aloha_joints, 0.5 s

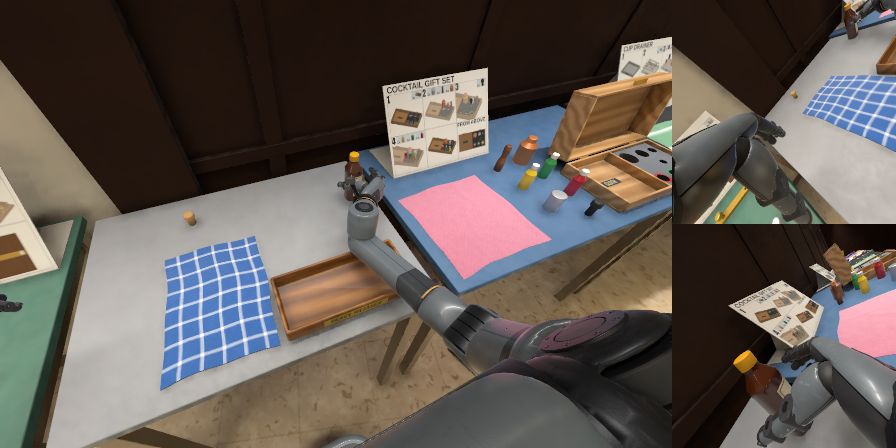R joints 16 21 -15 67 -54 -43 167, 720 -369 96, 93 8 -35, 8 -100 0, 94, tips 17 -8 123, 29 102 125, 6 102 125, -17 101 121. L joints -15 69 18 125 76 -66 -1, 479 390 218, 1 -1 -100, -91 41 -1, 96, tips 17 13 122, 29 -106 123, 6 -107 125, -18 -107 121. Torso joints 743. Base. Camera 123 -32 647, 61 -27 -74, -41 -91 0
[-0.269, 1.204, 0.319, 2.189, 1.323, -1.150, -0.015, 1.00, 0.017, 0.013, 0.122, 0.029, -0.106, 0.123, 0.006, -0.107, 0.125, -0.018, -0.107, 0.121, 0.282, 0.362, -0.259, 1.172, -0.944, -0.742, 2.909, 0.97, 0.017, -0.008, 0.123, 0.029, 0.102, 0.125, 0.006, 0.102, 0.125, -0.017, 0.101, 0.121, 0.743, 0.000, 0.000, 0.000]

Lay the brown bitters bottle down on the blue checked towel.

[-0.263, 1.207, 0.313, 2.186, 1.322, -1.149, -0.013, 1.00, 0.017, 0.013, 0.122, 0.029, -0.106, 0.123, 0.006, -0.107, 0.125, -0.018, -0.107, 0.121, 0.412, 0.330, -0.250, 0.941, -1.032, -0.679, 3.018, 0.96, 0.017, -0.008, 0.123, 0.029, 0.101, 0.125, 0.006, 0.102, 0.125, -0.018, 0.101, 0.121, 0.743, 0.000, 0.000, 0.000]
